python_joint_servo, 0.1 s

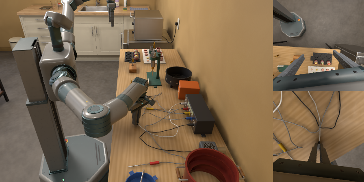R joints 114 72 -114 127 101 -83 -68, 439 -366 28, -6 9 -99, -86 -51 1, 11. L joints -4 124 18 86 124 -103 7, 444 573 342, 0 0 -100, 0 100 0, 128. Torso joints 602. Base. Camera 230 -1222 814, 20 81 -55, 97 -23 1
right.servo_j([1.996, 1.253, -1.988, 2.211, 1.766, -1.449, -1.194])
right.gripper.move(0.011)
left.servo_j([-0.065, 2.171, 0.319, 1.506, 2.172, -1.805, 0.128])
left.gripper.move(0.128)
torso.move(0.602)
base.move(0.000, 0.000, 0.000)

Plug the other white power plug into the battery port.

right.servo_j([2.058, 1.211, -1.930, 2.177, 1.858, -1.513, -1.076])
right.gripper.move(0.000)
